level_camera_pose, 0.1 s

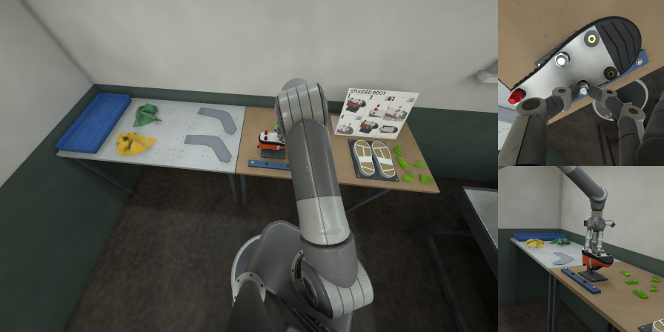R 197 757 614, 0 100 0, 74 0 -67, 13, tips 0 -15 176, 30 126 155, 0 21 177, -30 126 155. Camera 934, 0 87 50, 100 0 0
R549689403500600500574500433013t500500500i500500500m500500500r500500500

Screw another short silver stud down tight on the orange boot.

R550689403500600500573500432026t500487498i500494505m500498495r500493506
